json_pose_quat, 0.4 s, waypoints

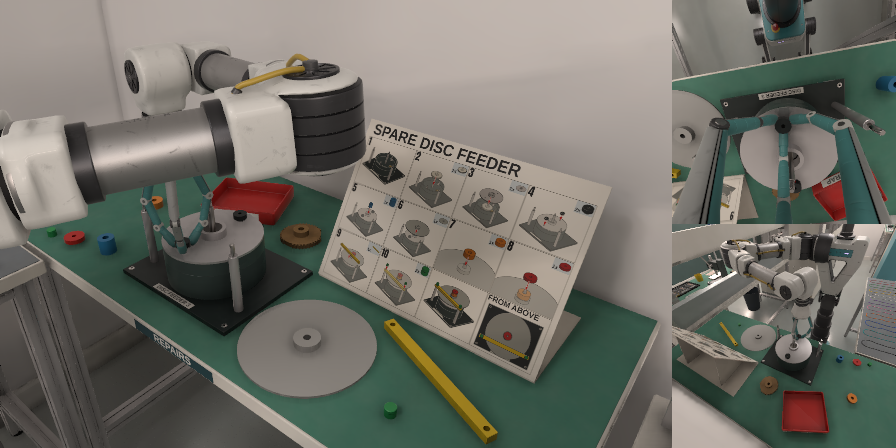R 415 -59 103, 0 0 -100, 64 77 0, 19, tips 0 -17 199, 13 7 199, -14 7 199. Base. Camera -64 -774 627, 67 54 -51, 62 -78 0
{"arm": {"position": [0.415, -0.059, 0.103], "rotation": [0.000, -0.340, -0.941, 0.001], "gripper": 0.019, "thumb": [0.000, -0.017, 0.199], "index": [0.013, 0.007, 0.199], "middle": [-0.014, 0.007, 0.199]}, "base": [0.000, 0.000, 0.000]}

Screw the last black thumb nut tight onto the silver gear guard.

{"arm": {"position": [0.415, -0.060, 0.102], "rotation": [0.001, -0.520, -0.854, 0.000], "gripper": 0.005, "thumb": [0.000, -0.003, 0.194], "index": [-0.003, -0.005, 0.192], "middle": [0.003, -0.005, 0.192]}}
